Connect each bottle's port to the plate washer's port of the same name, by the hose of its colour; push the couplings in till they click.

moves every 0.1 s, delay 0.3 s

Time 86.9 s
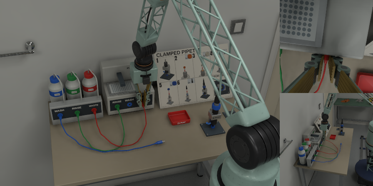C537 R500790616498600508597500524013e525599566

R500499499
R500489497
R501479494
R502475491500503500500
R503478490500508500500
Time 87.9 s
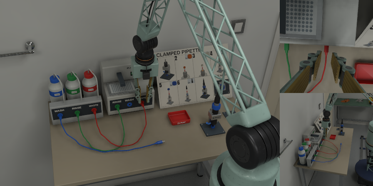C537 R502778611499600509600500509030e529587556

R507492479499518499500
R508494479499518499500
R507494477499518500500
R507494477499518500500
R507495478499517499500
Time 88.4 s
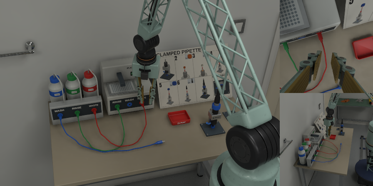C537 R505772600502600509597500475030e529580548

R507495478499518499500
R508495477499518499500
R508496477499518500500
R507497478499517500500
R507497477499518499500
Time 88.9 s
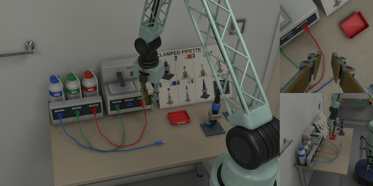C537 R509769589505600508585501447030e529576543

R507497477499518499500
R508498477499518500500
R508498478499518500500
R507498477499517500500
R507499477499516500500
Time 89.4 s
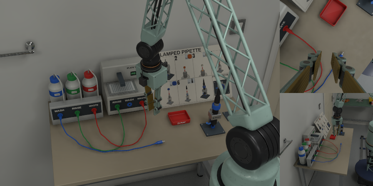C537 R513767576507600506562501422030e529572537

R508500477499513499500
R507500480498508499500
R503500488
R501500496499501500500
R500501500
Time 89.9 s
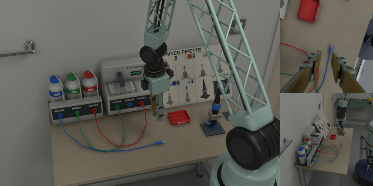C537 R517766563508600504534501406030e530569532

hold
hold
R500505500e500505501
R500512500e500512500
R500519500e500519500
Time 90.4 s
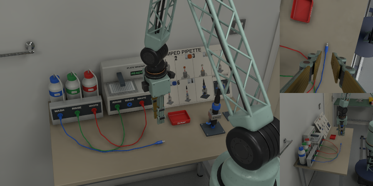C537 R518766561509600503532500405030e530569532

R500524500e498523502
R500526500e498524504
R500524500e498523503
R500520499e500520500
R500519500e501519499
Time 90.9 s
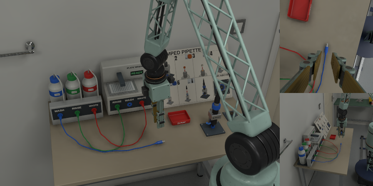C537 R518774561509600503532500405030e529576533

R500520500e501520499
R500521500e501521500
R500518500e502519498
R500512500e504514495
hold
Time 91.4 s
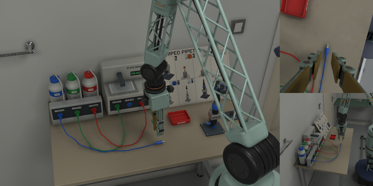C537 R518787561509600503532500405030e529590533

hold
hold
hold
hold
R501509500
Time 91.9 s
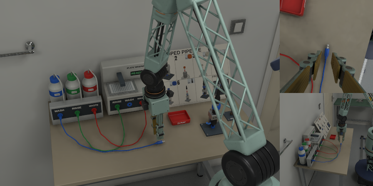C537 R518791561509600503532500405030e530593532

R501518500500501500500
R500524500
R500523499
R500518499
R500512500500500501500
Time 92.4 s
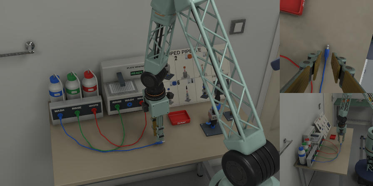C537 R518795561509600503532500405030e528596535

R500506500
R500502501
hold
R500501501500500500471
hold
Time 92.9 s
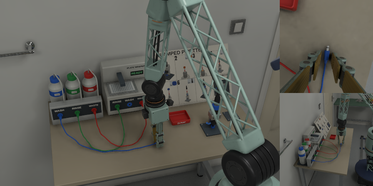C537 R518803560508600502531500405029e523603542

hold
hold
hold
hold
hold
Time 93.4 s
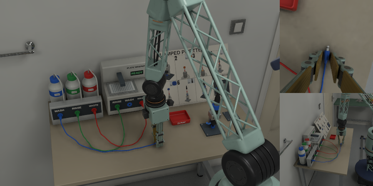C537 R518804561508600502531500405018e523603542

hold
R500489500501499500500
R500479500501497500500
R499474501500491500500
R496477505499485499500
R492482510499482499500
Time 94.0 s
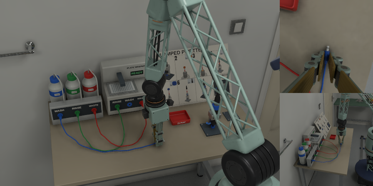C537 R518802561508600503532500405013e524602540

R488486515500482500500
R485490519500481500500
R484492520500481500500
R484495520500481500500
R484497520501481500500
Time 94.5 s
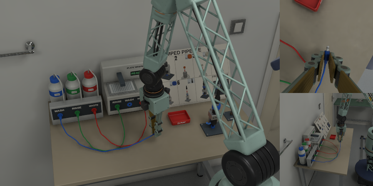C537 R515791565507600505556500417013e529594532

R484498520501481501500
R483498521501481501500
R484498521501482501500
R484498520501482501500
R484498521501482501500
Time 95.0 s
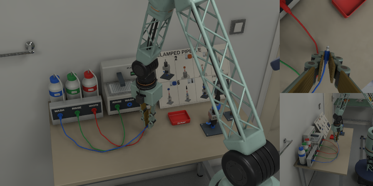C537 R506788575506600506582499442013e528595533

R484499521501481500500
R484499521501481500500
R484500521501481501500
R485501521501481501500
R486502521500482501500
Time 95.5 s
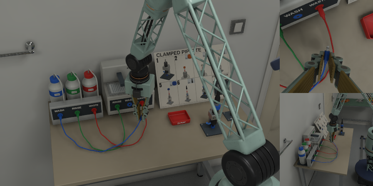C537 R497787587503600508597499474013e526598536

R487503522501482501500
R488505523501483501500
R490507521501487501500
R493507519501492501500
R496505511501496501500
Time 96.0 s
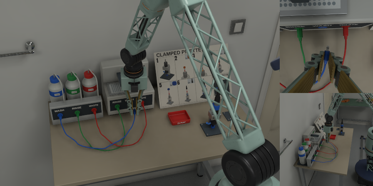C537 R489788598500600508600499510013e524602541

hold
hold
hold
R499501504
R498501508
